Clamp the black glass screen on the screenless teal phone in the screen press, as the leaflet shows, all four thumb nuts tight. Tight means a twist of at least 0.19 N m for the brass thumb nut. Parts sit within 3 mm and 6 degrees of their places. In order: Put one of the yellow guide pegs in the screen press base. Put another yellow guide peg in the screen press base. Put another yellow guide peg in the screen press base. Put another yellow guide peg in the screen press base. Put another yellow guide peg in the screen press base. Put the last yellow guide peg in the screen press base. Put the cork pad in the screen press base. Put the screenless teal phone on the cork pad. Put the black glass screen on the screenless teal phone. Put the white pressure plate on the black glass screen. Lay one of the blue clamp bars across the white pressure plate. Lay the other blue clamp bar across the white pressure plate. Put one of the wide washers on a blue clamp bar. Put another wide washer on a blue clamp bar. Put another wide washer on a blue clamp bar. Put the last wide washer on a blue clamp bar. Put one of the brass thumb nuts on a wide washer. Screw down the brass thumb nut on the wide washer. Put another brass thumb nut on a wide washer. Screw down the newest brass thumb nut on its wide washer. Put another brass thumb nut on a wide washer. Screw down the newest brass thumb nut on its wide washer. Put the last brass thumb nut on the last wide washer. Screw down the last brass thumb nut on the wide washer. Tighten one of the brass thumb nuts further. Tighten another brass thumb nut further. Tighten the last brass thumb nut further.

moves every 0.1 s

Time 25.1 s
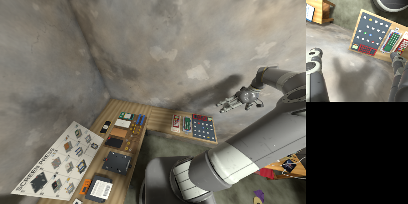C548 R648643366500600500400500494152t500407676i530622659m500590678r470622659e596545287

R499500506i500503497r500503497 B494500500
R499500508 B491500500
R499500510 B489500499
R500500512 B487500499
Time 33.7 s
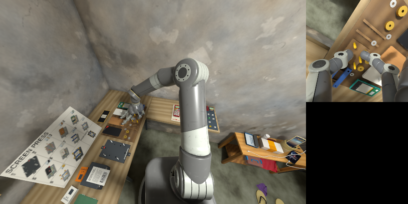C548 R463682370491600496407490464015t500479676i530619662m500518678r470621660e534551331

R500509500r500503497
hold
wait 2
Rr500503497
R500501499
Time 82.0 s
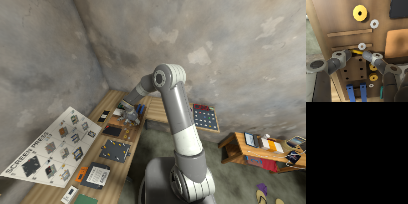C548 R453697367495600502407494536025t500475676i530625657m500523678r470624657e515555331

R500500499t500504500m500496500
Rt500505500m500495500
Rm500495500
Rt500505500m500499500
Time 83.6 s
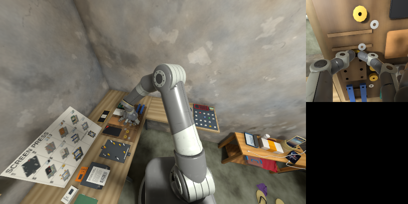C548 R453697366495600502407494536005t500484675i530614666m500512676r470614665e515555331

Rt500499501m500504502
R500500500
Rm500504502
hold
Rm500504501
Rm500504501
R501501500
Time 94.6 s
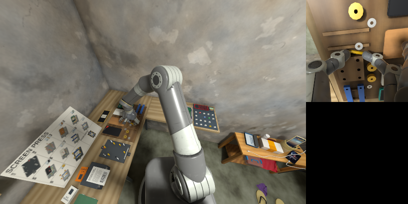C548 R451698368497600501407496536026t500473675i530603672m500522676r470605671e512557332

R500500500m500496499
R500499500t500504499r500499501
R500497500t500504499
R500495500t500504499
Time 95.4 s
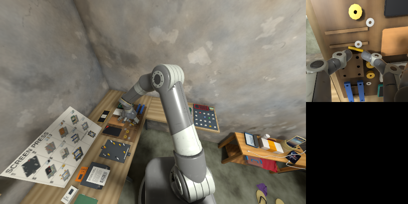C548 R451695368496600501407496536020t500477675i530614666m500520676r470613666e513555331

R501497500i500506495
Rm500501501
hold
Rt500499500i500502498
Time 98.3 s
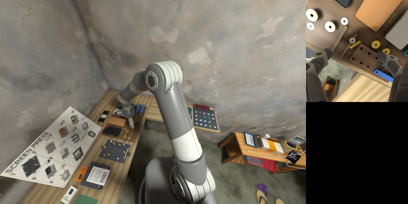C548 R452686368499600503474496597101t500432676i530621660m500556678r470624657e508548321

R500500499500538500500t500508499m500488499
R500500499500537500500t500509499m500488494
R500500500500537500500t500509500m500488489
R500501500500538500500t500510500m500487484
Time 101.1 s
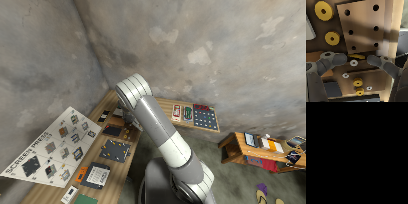C548 R452702367503600499592497460041t500467658i530620661m500531659r470623658e484557313

Ri500505496
Ri500505496m500500501
Rt500505500i500506494m500497501
Rm500490501
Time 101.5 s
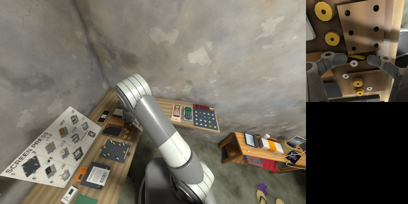C548 R452702367503600499592497460038t500469658i530623659m500530660r470623658e483557314

Rt500505500i500502498
Rt500503500m500495500
Rt500499500m500498499
Rt500501499i500496504m500495497r500499501
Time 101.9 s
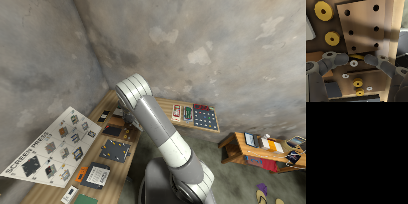C548 R452702367502600499592497460032t500470658i530625657m500525661r470623658e484557314

Ri500493506r500495505
Rt500504498i500493506m500494497r500492507
R500500500i500492506r500492507
Ri500492506r500492506
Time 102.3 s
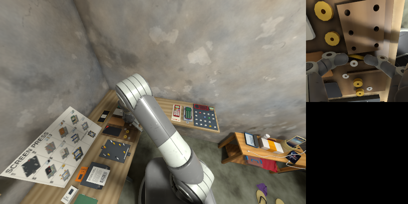C548 R452702367502600499592497460032t500470658i530616664m500525660r470616665e484557314

Ri500492506m500494498r500495504
Rt500504499i500492505
Ri500493504
hold
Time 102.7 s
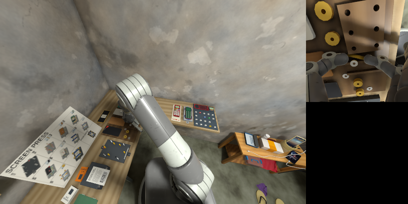C548 R452702367502600499592497460032t500470658i530606671m500525660r470611669e483557314

Ri500494503
Ri500494503
hold
R500499500
R500498500
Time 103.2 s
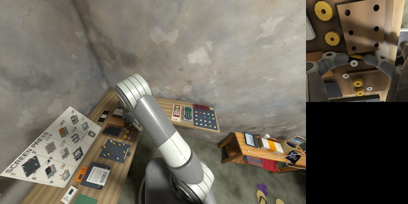C548 R452702367502600499592497460031t500470658i530600673m500525660r470611669e484557314

R500497500
R500496500
R500495500
R500494500
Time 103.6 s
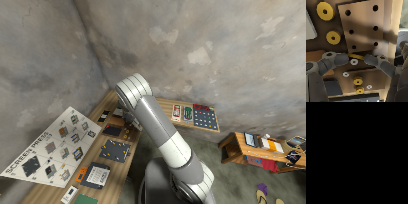C548 R452700367502600499592497460031t500470658i530600673m500525660r470611669e484556313

R500493500e505495500
R501493500
R501493500
R500495500
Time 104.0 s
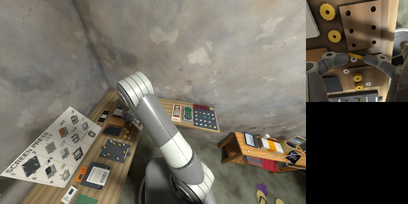C548 R452698367502600499592497460031t500470658i530600673m500525660r470611669e486554312

hold
hold
hold
R500496500
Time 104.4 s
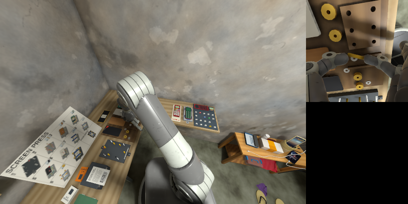C548 R452697367503600499592497460031t500470658i530600673m500525660r470611669e486554312

R500492501
R501490508500498500500
R502490517500496500500
R504490526500493500500
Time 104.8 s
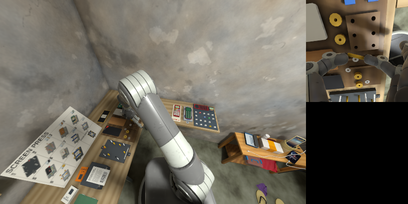C548 R452692372502600499593497464031t500470658i530600674m500525660r470611669e487553313

R507491532500491500500
R511492534500490500500
R513493534500490501500
R517494533500490501500
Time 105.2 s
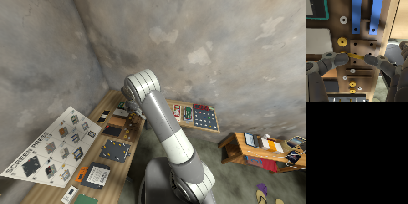C548 R456689386502600499597498477031t500470658i530600674m500525660r470611668e491556320

R521496531500490500500
R524498528500490500500
R527500526501490500500
R530501523501490500500
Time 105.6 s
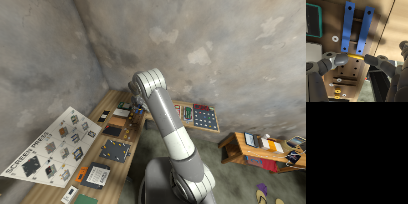C548 R468688400503600500600497495031t500470658i530600674m500525660r470611668e497559327

R532502520500490500500
R533504517500491500500
R534505515500492500500
R535506512500492500500
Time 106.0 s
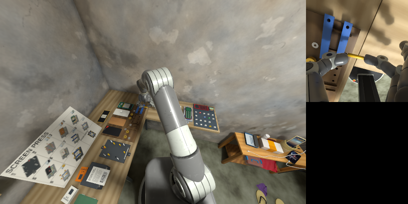C548 R483690408503600500600497509031t500470658i530600674m500525660r470611668e505561333

R535507510501492500500
R535508508501492500500e523501509
R536508507500493500500t500504498m500495499e524502509
R537509506500494500500
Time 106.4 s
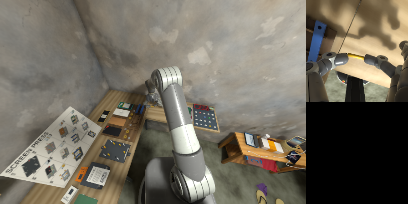C548 R499694411502600501598497521031t500470658i530600674m500525661r470611668e515561337

R536509505500494500500
R535509503500494500500
R533508503500494500500
R526507502500496500500
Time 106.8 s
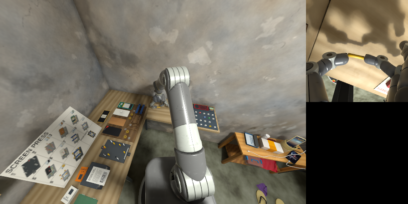C548 R514697413502600501595498530031t500470658i530600674m500525661r470611668e523562339

R518505500500497500500
R508503499
R503500500
R500500500
hold
R499500500
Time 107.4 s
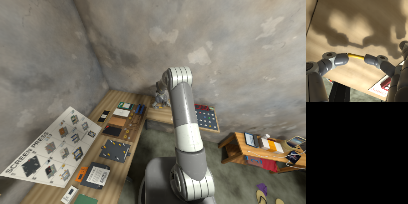C548 R517699413502600501595498532031t500470658i530600674m500525661r470611668e526563340

R494500499
R488501498
R484503498
R485505498
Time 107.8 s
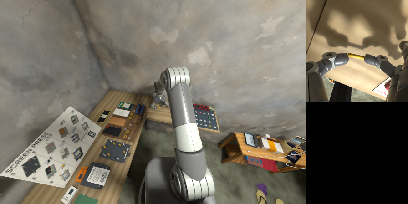C548 R514699413502600501595498532031t500470658i530600674m500525661r470611668e523563340

R489508498
R494509499
R497507500
R499505500
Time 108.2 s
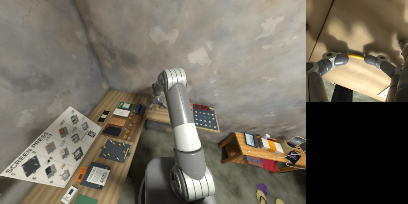C548 R510703412502600501595497532031t500470658i530601673m500525661r470611668e521565341

hold
R500503500
hold
hold
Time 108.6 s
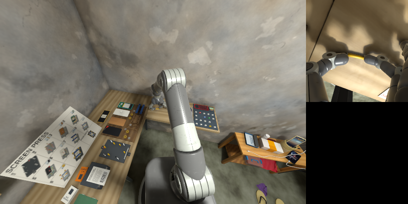C548 R509703412503600502595497531031t500470658i530602673m500525661r470611668e520566341

Rt500503499i500499501m500495498
Rt500501499m500498499
Rt500499500i500499500m500501500r500501500
Rt500498500i500499500m500502500
Rt500496500m500504500
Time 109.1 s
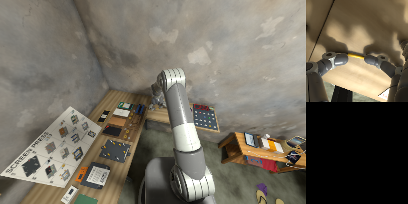C548 R509703412503600502595496531033t500470658i530602672m500526661r470610669e520566341

Rt500495500m500505500r500500501
Rt500497500i500507496m500505499r500507495
Rt500499500i500515491r500510493
Ri500517489r500506495
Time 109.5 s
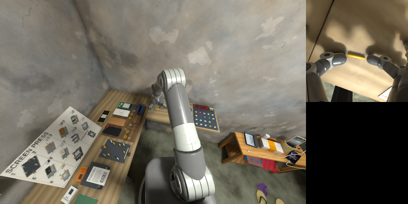C548 R510704412503600501595497532042t500466658i530612667m500531661r470617664e521566341

Ri500516488r500506495
Rr500506494
hold
Rr500504497
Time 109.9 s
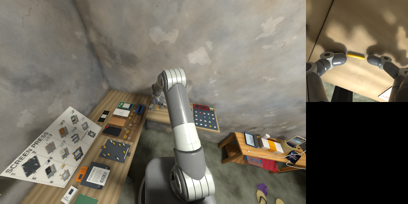C548 R510704412502600501595498532042t500466658i530624657m500532661r470623658e521566341

hold
hold
R500490500m500499499
R502479500500498500500
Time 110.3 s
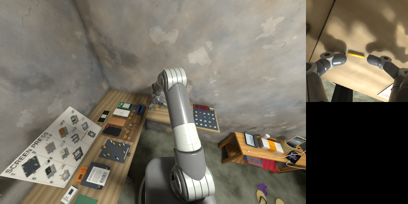C548 R510701412502600501595498532042t500466658i530624657m500531660r470625657e521565341

R510472499500491500500
R520471500500482501500t500505500m500496500
R531477504502471502500t500513500m500488500
R536485508504462504500
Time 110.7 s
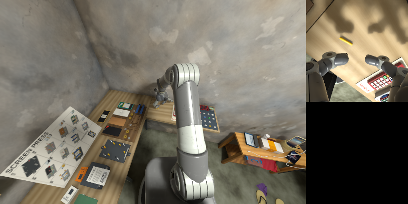C548 R518690413500600503582498557033t500470658i530624657m500527660r470625657e530557337

R528493511507461507500t500502499i500499501m500496498r500499501
R515497514510464510500t500497500i500501500m500499500r500500499
R505500513511466512500t500499500m500498501e558509499
R494503507511470516500t500502500r500501499
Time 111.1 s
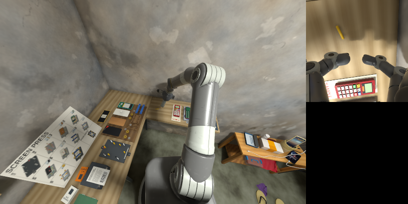C548 R525688418483598512538495592024t500474658i530623659m500521660r470623658e553558336

R485504504510474519500t500505500
R480506500509475520500t500505498i500499500m500494497r500499502
R476509492508476522500t500509496i500495504m500486493r500493506
R475511485506477524500t500511495i500493506m500483491
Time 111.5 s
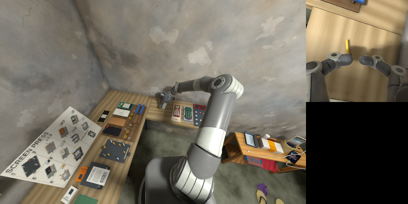C548 R516691417451586511501488599011t500479656i530622659m500514658r470623658e579571336

R481511486504484519500t500500501i500503498m500505502r500502498
R488511490502491512500r500505496
R493508494501496507500t500495503m500512506r500506495
R498504498500499503500r500505496
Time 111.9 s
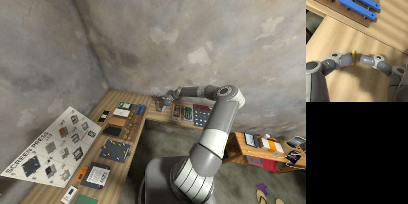C548 R510695413433574505487482597014t500480657i530624657m500518659r470621660e591586336

R500501499r500504496
hold
Rr500503497
hold
R501502500500501500500
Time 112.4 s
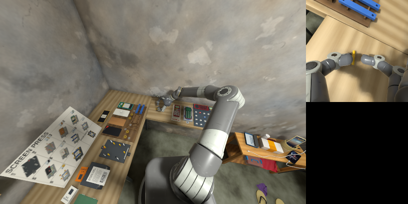C548 R510695412433574505487482598016t500479657i530625657m500518660r470622660e591587336

R502507500500503500500
R502512500499504500500
R501516500
R500516500
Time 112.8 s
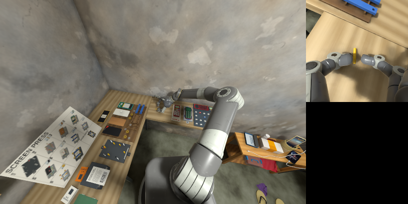C548 R511699413433574506491483598016t500479658i530625657m500518660r470622659e592589337

R500513500
R500508500
hold
Rt500504501m500495500r500502498
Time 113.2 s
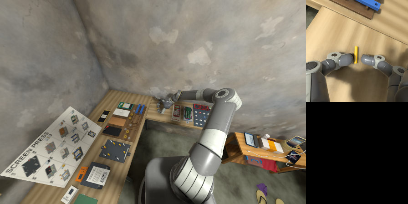C548 R511703413433574506491483598015t500480657i530625657m500518660r470622659e592592338

hold
R501502501501500500500t500504501m500495500
Rt500503501m500495500
Rt500503501m500495500
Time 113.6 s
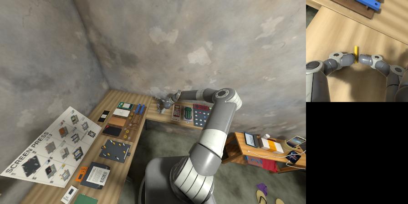C548 R511703413433574507491483598006t500484657i530625657m500513660r470621660e592592338

R500502500t500503500m500495500
Rt500504500m500495500
Rt500500501m500499500
Rt500500499i500499501m500497498r500502498
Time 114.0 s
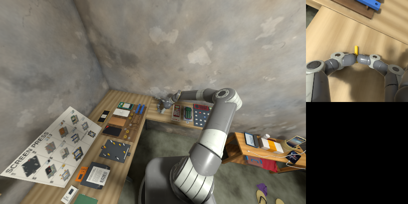C548 R511703413433574507491483598001t500486658i530625657m500510661r470621660e592592338

Rt500501499i500495504m500495496r500498501
Ri500492507r500495504
Rt500502500i500492507m500494497r500494504
Ri500492506r500497502
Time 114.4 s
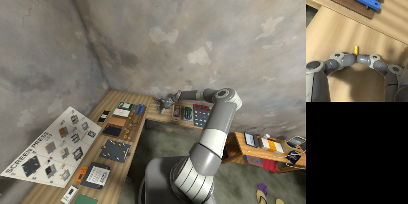C548 R511703413433574507491483598001t500485657i530619662m500509660r470615665e592592338

R500499500t500504499i500493505m500492496r500498502
R500494500i500494505m500492495r500498502
R498488497499499498500t500505497i500492505m500492495r500498501
R495483491499498493500t500505498i500494504m500493496r500497502
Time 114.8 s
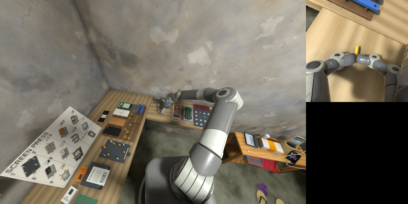C548 R510701412434575507490483598000t500485658i530610669m500509660r470609669e591589337

R492483485499497484500t500504498i500498501e469455500
R493486480499495474500t500505497e452445500
R496489477500494467500m500492496e439445499
R501492483502493464500t500506497e435454499
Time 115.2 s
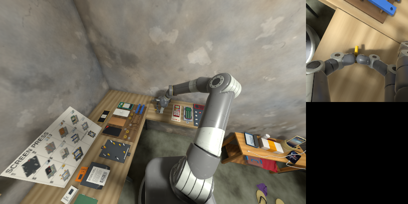C548 R509696405457590503481488597000t500485658i530603674m500509660r470606672e573567336

R506495490504493464500e436467500
R509497495506492465500e439480502
R507498502508492465500e444493506
R504499508509492466500e448505511
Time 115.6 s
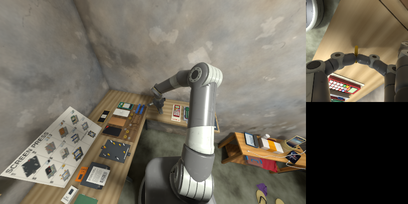C548 R513694401513599511464495593000t500485658i530603674m500509661r470606672e548558337

R501501512510492467500e451515514
R494503516512491467500e450526518
R486504519514491468500e449535520
R483506517512492475500e453534515
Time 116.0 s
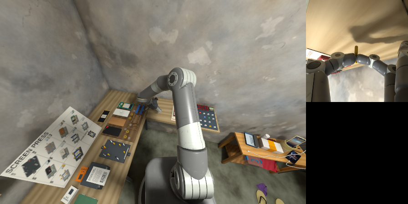C548 R512695408553579531451499587000t500486658i530603674m500509661r470606672e528568344

R485507511509494484500e461525507
R491504505506496491500
hold
Rt500504497i500505497m500493496r500502499
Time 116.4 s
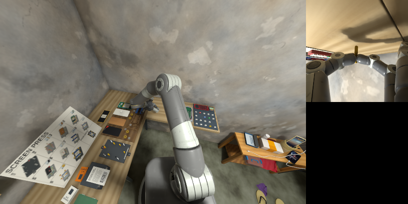C548 R508696412562567541446499584000t500486658i530603674m500509661r470606672e517575346

Rt500502498i500506496m500496497r500503498
Ri500508495r500505496
Ri500508495r500506496
R500501500500500499500i500508495m500496498r500504497
